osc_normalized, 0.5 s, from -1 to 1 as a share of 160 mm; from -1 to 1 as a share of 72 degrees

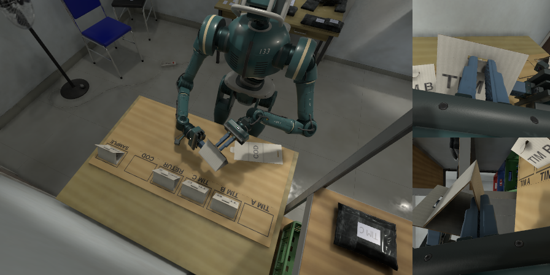R 522 -14 189, 44 90 0, 24 -12 -96, 1. L 507 32 256, 87 -42 -25, -43 -90 1, 12. Base. Camera 929 168 1050, -47 -22 -85, -42 91 0

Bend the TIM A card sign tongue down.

[0.000, 0.000, 0.000, 0.000, 0.000, 0.000, 1.00, 0.005, -0.007, 0.022, 0.000, 0.000, 0.000, 0.16, 0.000, 0.000, 0.000]
